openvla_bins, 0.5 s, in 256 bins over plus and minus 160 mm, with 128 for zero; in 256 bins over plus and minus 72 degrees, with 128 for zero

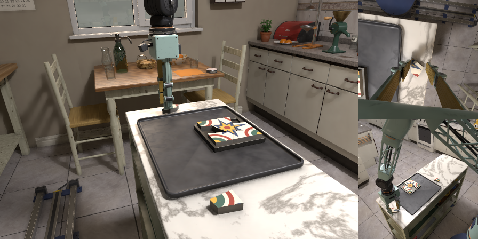R -52 -74 967, 3 92 40, -29 -38 88, 58. Camera 365, -4 -91 -40

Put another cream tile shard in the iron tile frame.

128 132 129 128 128 128 59
